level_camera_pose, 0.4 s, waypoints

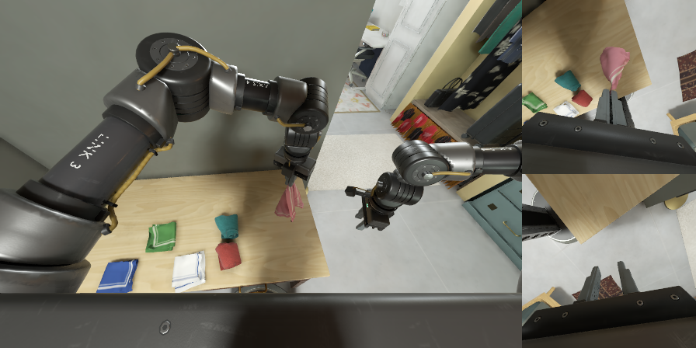R 339 572 238, 0 100 0, 26 0 97, 31. L 95 473 335, 0 100 0, 82 0 -57, 2. Base. Head 0 52. Camera 1630, 0 79 61, 100 0 0
R585643310500600500526500597031 L524618334500600500582500443002 B500500500 E500500

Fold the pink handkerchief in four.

R584643310500600500526500597031 L525629334500600500582500443000
